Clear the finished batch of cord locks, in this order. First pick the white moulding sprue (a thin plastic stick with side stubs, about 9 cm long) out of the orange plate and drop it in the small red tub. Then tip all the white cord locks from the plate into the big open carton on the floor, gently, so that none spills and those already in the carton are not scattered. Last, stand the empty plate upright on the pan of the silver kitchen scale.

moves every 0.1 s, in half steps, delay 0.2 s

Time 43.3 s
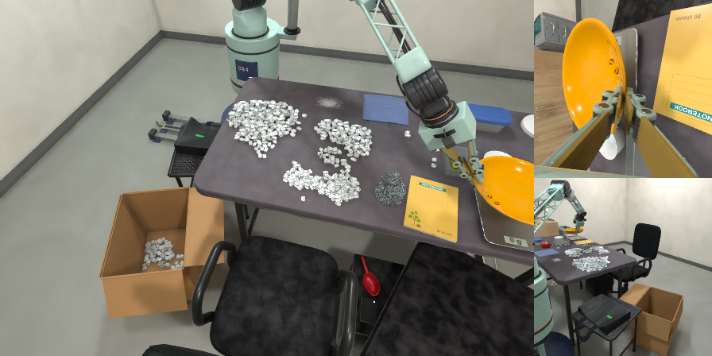C551 R654676394564571470435570530005e547566513

R502496499
hold
hold
hold
R504504498
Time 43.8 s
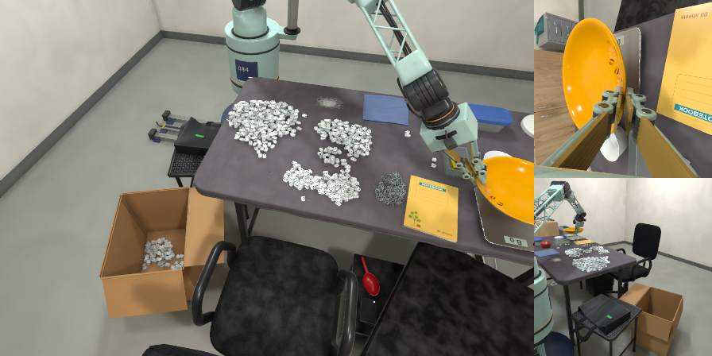C551 R655676394564571470436571530005e547567513

R505510497
R509520495
R511528494498500496500
R513542495
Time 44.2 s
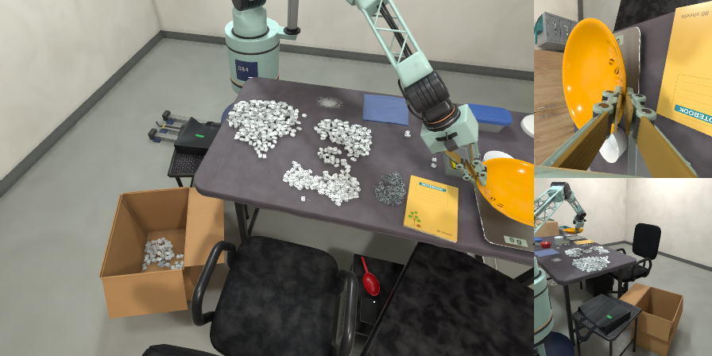C551 R656678394564571470436571530005e548569512

R513546495
R507540496
R502532499
R500522500
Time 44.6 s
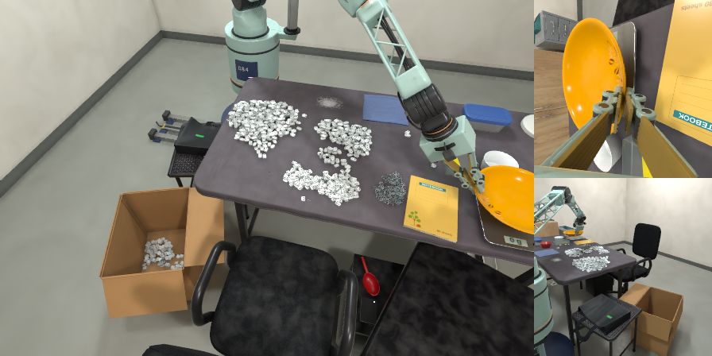C551 R658686393565570470436571529005e549575510

R500520500
R500516500
R500512500
hold
